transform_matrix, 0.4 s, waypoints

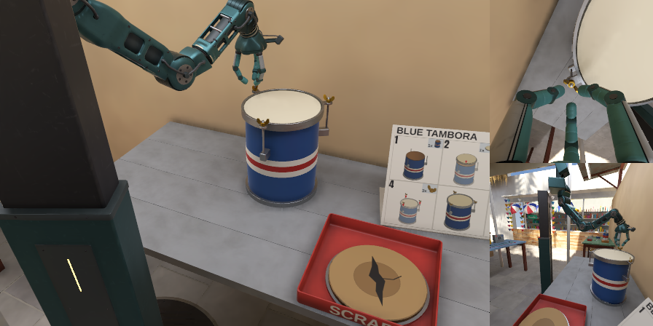R 502 -357 347, 0 0 -100, -94 34 0, 26, tips 0 -21 153, 19 11 153, -18 11 152. Base. Camera -722 -416 831, 83 6 -55, 5 -100 -4
matrix: -0.339 -0.941 -0.001 0.502 -0.941 0.339 -0.003 -0.357 0.003 -0.001 -1.000 0.347; gripper: 0.026; thumb: 0.000 -0.021 0.153; index: 0.019 0.011 0.153; middle: -0.018 0.011 0.152
base: 0.000 0.000 0.000

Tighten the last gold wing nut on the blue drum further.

matrix: 0.134 -0.991 -0.001 0.504 -0.991 -0.134 -0.005 -0.365 0.004 0.001 -1.000 0.345; gripper: 0.027; middle: -0.019 0.011 0.153
